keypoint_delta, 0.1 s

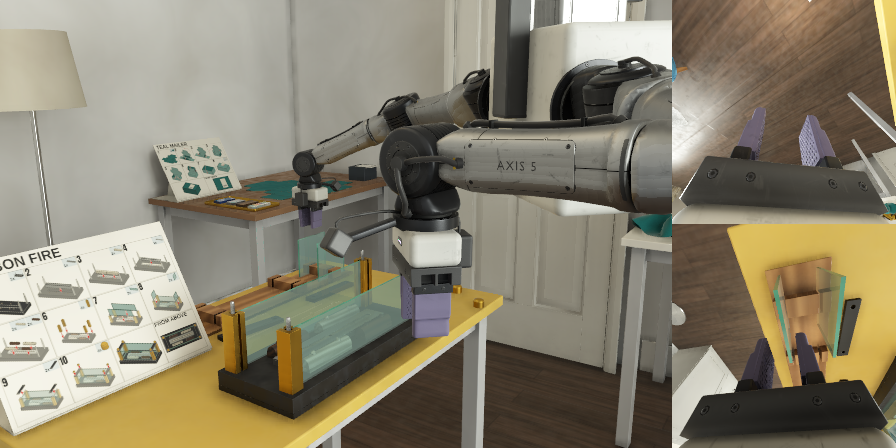R -83 412 1774, 0 100 0, 79 0 -61, 30. L 90 260 654, 0 100 0, -11 0 99, 44. Base. Camera 1369, -1 23 97, 100 3 0

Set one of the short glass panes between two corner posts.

R501531500 L500500500 B500500500
